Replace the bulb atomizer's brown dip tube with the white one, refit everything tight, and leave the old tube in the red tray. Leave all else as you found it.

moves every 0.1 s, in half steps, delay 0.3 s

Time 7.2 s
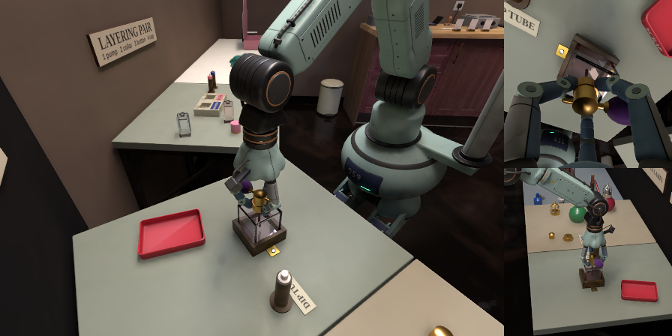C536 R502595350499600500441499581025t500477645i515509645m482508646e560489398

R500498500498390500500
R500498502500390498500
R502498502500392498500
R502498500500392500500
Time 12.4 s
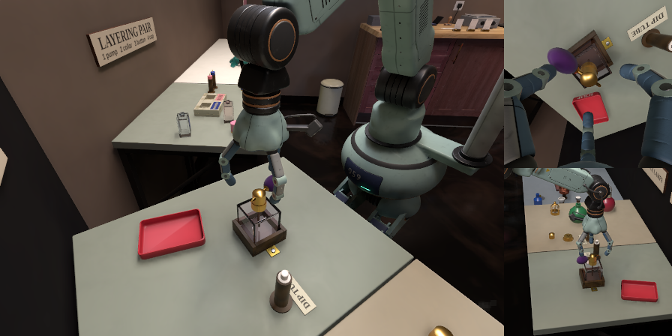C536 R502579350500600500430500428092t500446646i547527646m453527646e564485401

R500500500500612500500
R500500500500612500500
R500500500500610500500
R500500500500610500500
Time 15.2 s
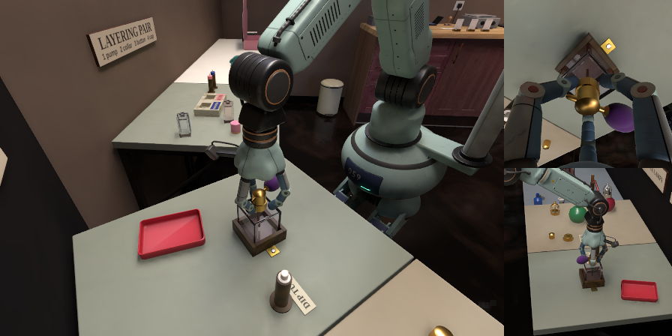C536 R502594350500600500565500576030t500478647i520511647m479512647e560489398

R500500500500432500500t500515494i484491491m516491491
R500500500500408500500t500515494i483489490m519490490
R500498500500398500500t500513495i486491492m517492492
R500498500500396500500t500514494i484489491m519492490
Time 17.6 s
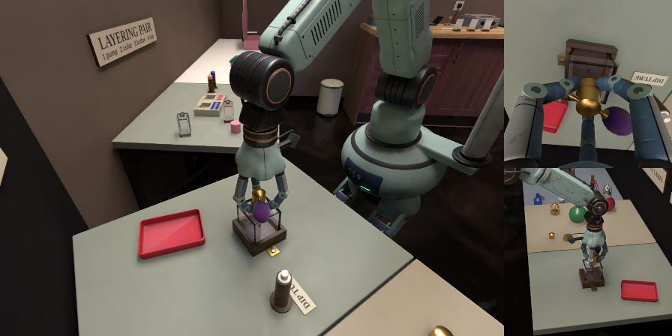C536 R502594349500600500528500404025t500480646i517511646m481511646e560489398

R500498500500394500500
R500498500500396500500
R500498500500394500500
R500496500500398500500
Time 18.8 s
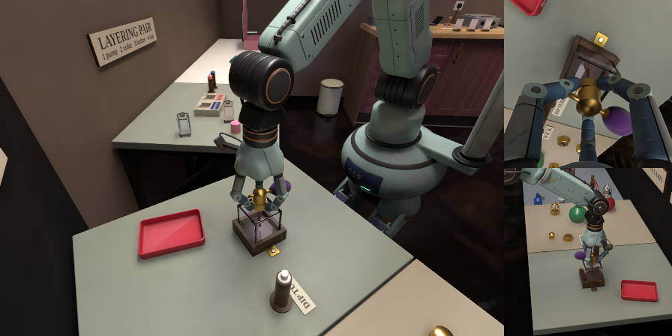C536 R502594349500600500588500548026t500480646i518511646m481511646e560489398

Rt500498500i502501500m498501500
R500496500t500496500i503502500m497502500
R500494500t500489500i509505500m492505500
R500490500t500477500i520511500m481511500
R500474500t500472500i525514500m476514500
R502456500t500479500i519510500m482510500
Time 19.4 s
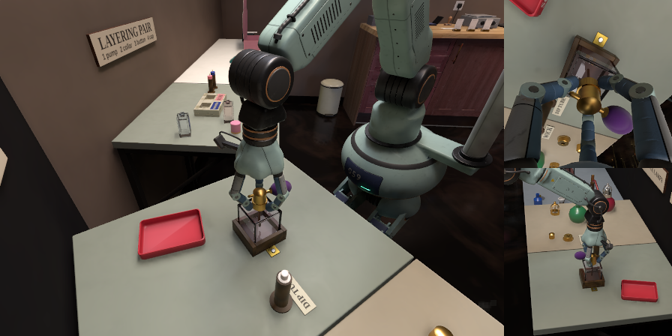C536 R502593349500600500588500547036t500474646i522514646m477514646e561489398

R502444500
R500444500500504500500
R500460500500526500500
R500482500500552500500
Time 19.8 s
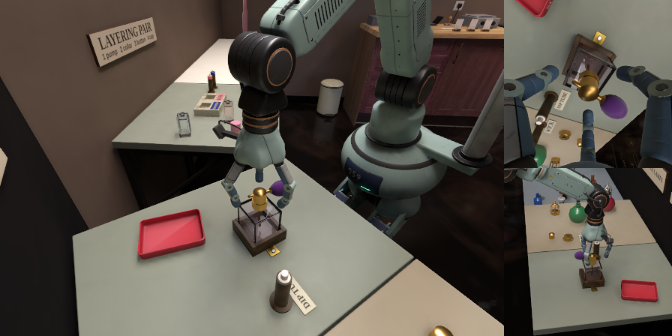C536 R502586350500600500588500547087t500448647i544526647m456526647e562487399

R498494500500580500500
R500498500500600500500
R500500500500610500500
R500500500500610500500
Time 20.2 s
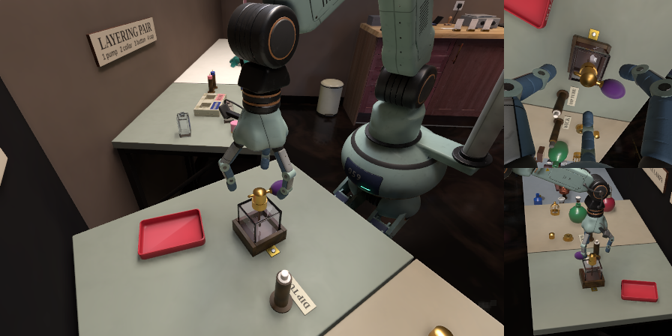C536 R502579349499600500598501522091t500446647i546527647m454527647e564485401

R500500500500610500500
R500500500500610500500
R500500500500610500500
R500500500500612500500
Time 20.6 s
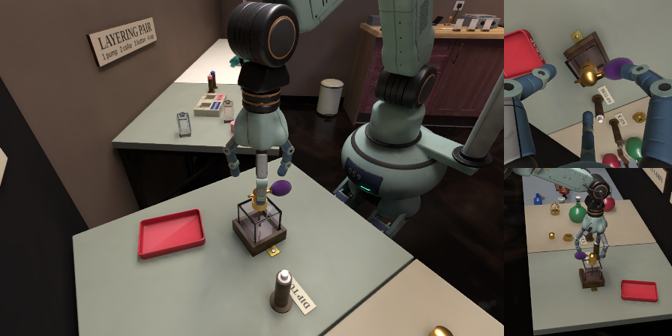C536 R502579350499600500582500443091t500446647i546527647m454527647e564485401

R500500500500612500500
R500500500500610500500
R500500500500610500500
R500500500500612500500
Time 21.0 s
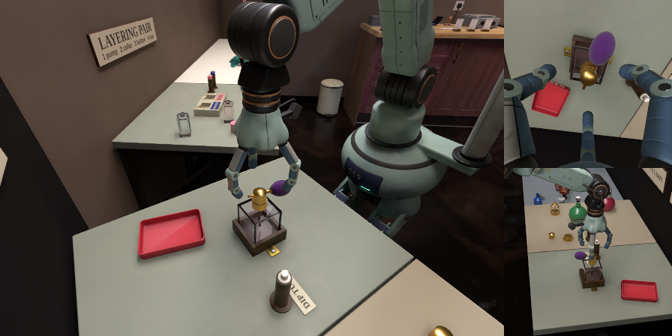C536 R502579350499600500502500400091t500446647i546527647m454527647e565485401

R500500500500612500500
R500500500500612500500
R500500500500610500500
R500500500500612500500
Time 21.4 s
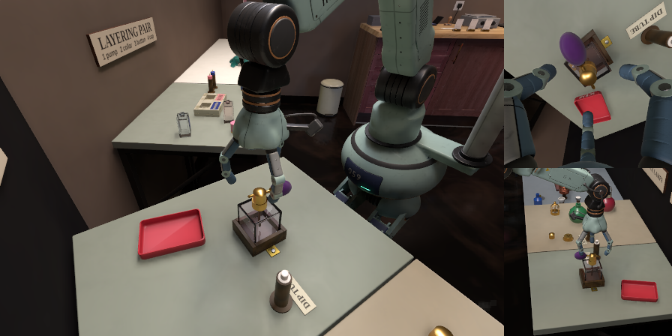C536 R502579350499600500435500424091t500446647i546527647m454527647e564485401

R500500500500612500500
R500500500500610500500
R500500500500612500500
R500500500500610502500
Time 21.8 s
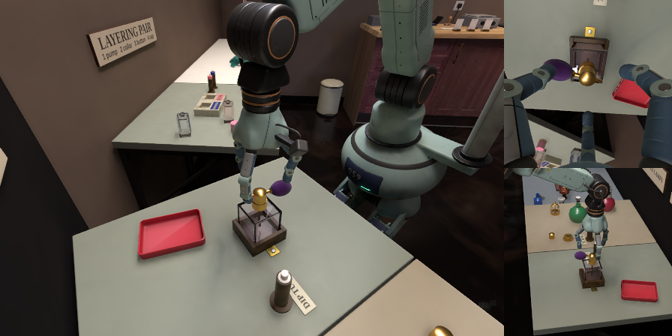C536 R502579350500600500400500508091t500446647i546527647m454527647e564485401

R500500500500612502500
R500500500500610500500
R500500500500610500500
R500500500500612500500
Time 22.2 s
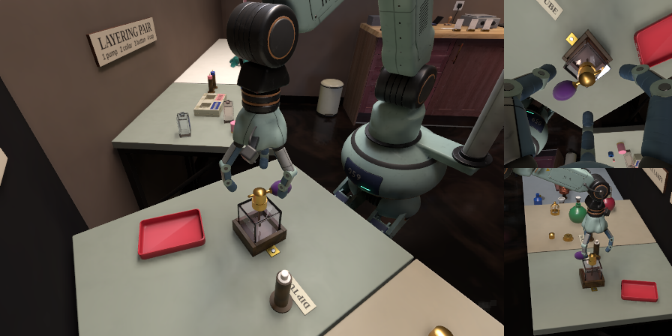C536 R502579350499600500432500573091t500446647i546527647m454527647e564485401

R500500500500610500500
R500500500500606500500
R500500500502590500500
R500500500502568500500
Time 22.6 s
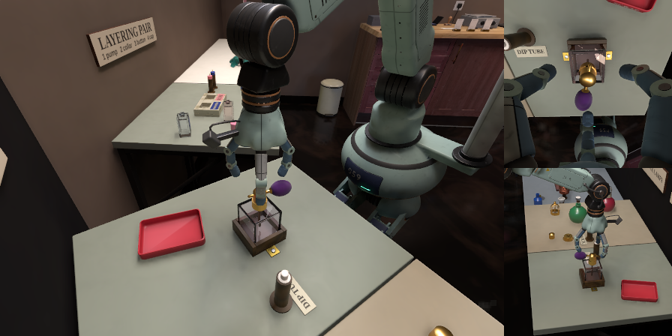C536 R502579350500600500519500598091t500446647i546527647m454527647e564485401

R500500500500538500500
hold
R500500500
hold
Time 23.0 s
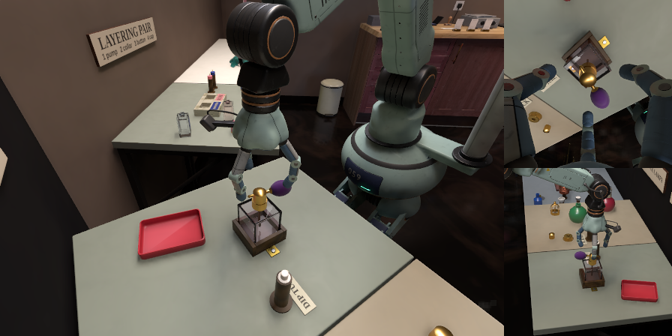C536 R502579350500600500565500576091t500446647i546527647m454527647e564485401

R500504498t500506500i495497500m505497500
R502522500t500512500i490494500m510494500
R502544500t500512500i490494500m510494500
R500554500t500512500i490494500m510494500
R500554500t500512500i489494500m511494500
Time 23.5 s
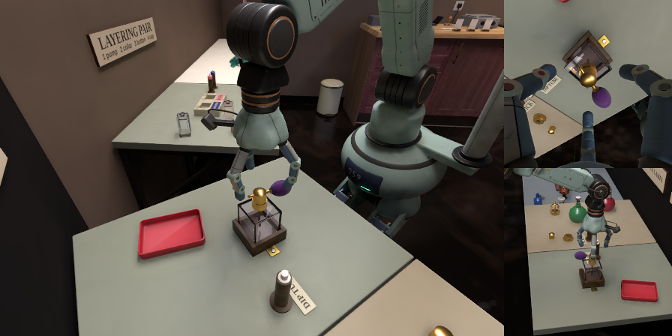C536 R502579349500600500565500576089t500447647i545526647m454526647e564485401

R500540502t500512500i489494500m511494500
R502522502t500512500i489494500m511494500
R500508500t500512500i489494500m511494500
Rt500506500i494497500m506497500
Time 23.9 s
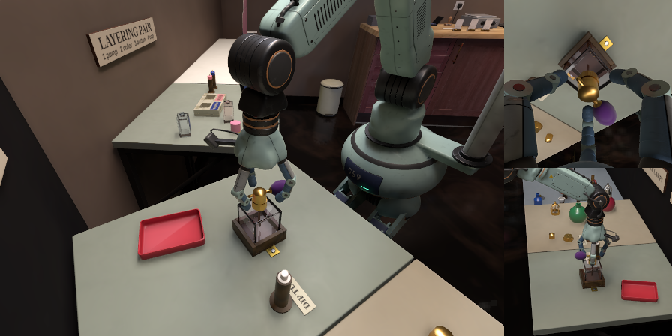C536 R502591349500600500565500576055t500465647i531518647m469518647e561488399

R500500500t500506498i492495497m508495497
R500500500500498500500t500511495i486492493m515492493
R500500500500482500500t500515493i482489490m519489490
R500498500500462500500t500511495i486492493m515492493
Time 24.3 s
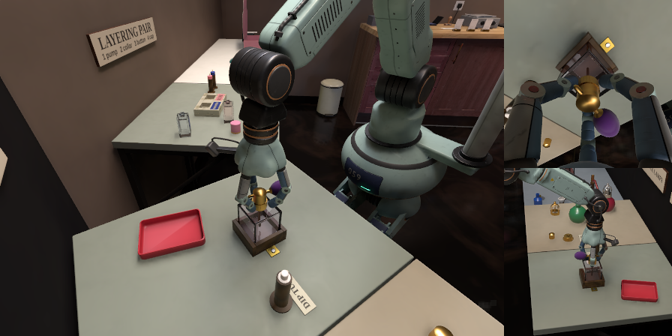C536 R502593350500600500565500576031t500477647i520512647m479512647e561489398

R500498500500434500500
R500498500500412500500t500511495i486492493
R500498500500400500500t500512495i485491492m516492492
R500498500498398500500t500514494i483490491m518490491
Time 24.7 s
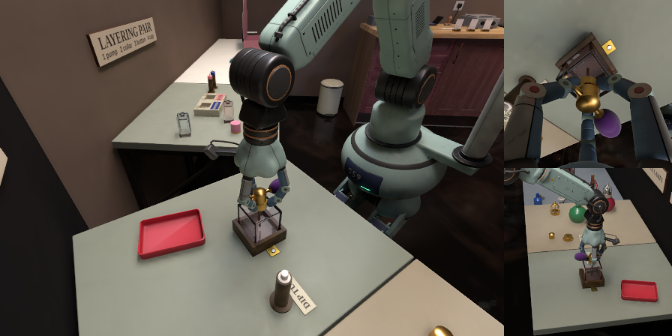C536 R502593350500600500548500588026t500479646i518511646m481510646e561489398

R500498500498398500500t500516493i481488489m520489489
R500498502500398500500
R500498502500396500500
R500498500500396500500
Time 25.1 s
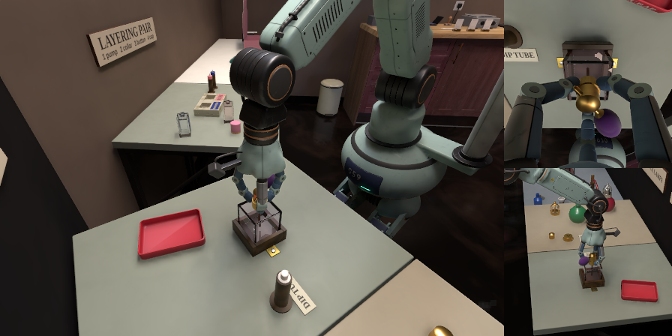C536 R502593349500600500476500597026t500479646i518511646m481510646e561488398

R500498500500398500500
R500498500500396500500
R500498500500396500500
R500498500500398498500
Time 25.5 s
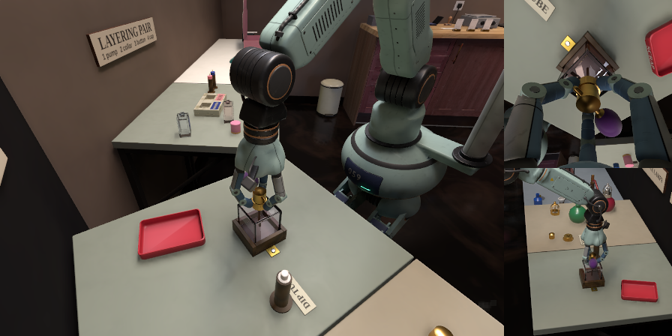C536 R502593350499600500421500561026t500479646i518510646m482510646e561488399

R500498500500398498500
R500498500500396500500
R500498500500398500500
R500498500500398500500
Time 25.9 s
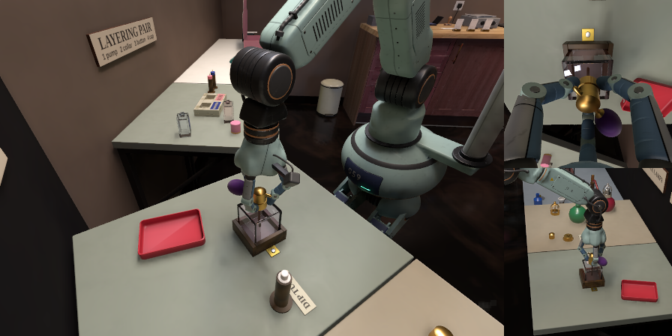C536 R502592349500600500403500478026t500480646i518510646m482511646e561488398

R500498500500398500500
R500498502500398500500
R500498502500396500500
R500498500500398500500
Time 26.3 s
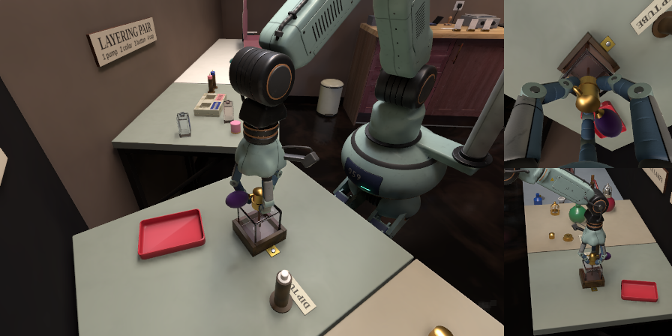C536 R502592349500600500438500422026t500479646i518510646m482511646e561488398

R500498500500398500500m518488489
R500498500500398500500
R500498500500396500500
R500498500500398500500
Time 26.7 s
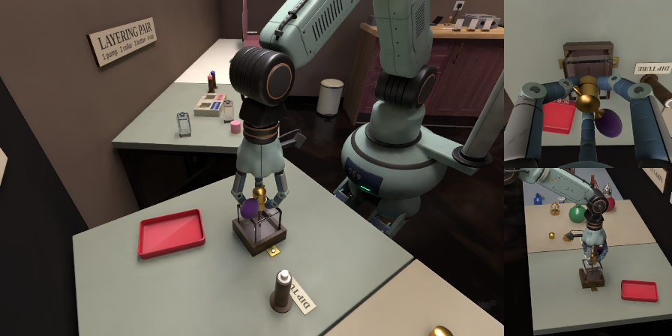C536 R502592350500600500511500401026t500480646i518510646m482511646e561488399

R500498500500398500500
R500498500500400500500
R500498500500416500500
R500498500500438500500
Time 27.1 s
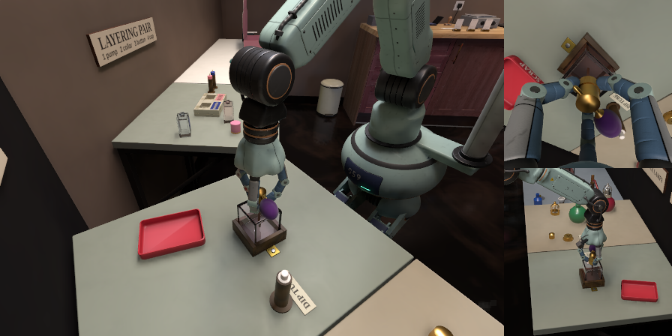C536 R502592349500600500583500444026t500479646i518510646m482510646e561488398

R500494500500466500500
R502490500
hold
hold
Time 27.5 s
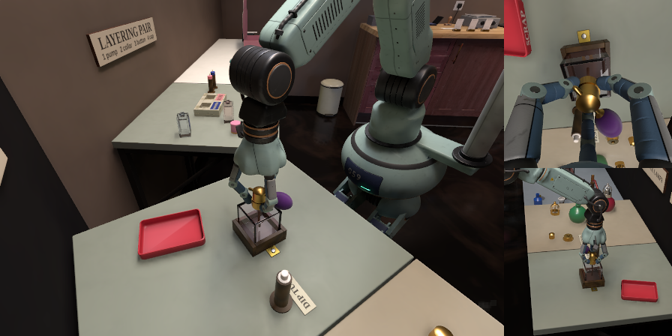C536 R502592349500600500600500494025t500479646i518510646m482510646e561488398

hold
R498494500
R500486500
R500480500
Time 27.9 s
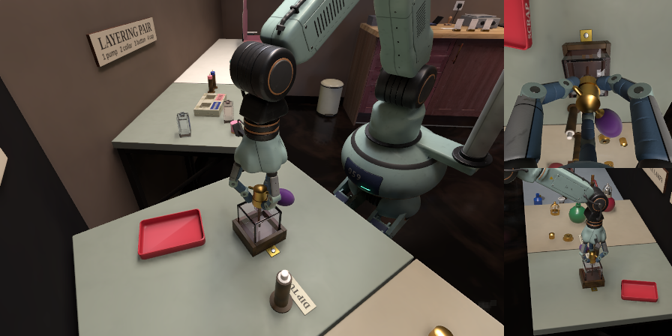C536 R502591349500600500600500499025t500479646i518510646m482510646e561488399

R504474501
R526466503
R552462506
R576474509502504500500
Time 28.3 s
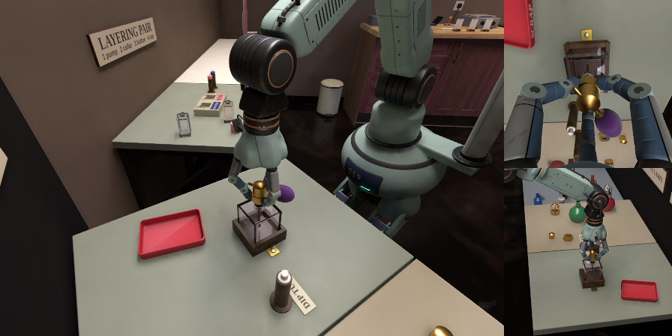C536 R502587350500600500600500499025t500479646i518510646m482510646e563487400

R594490509505510503500
R600502510511526508500
R600508510516542513500
R592526508519550518500
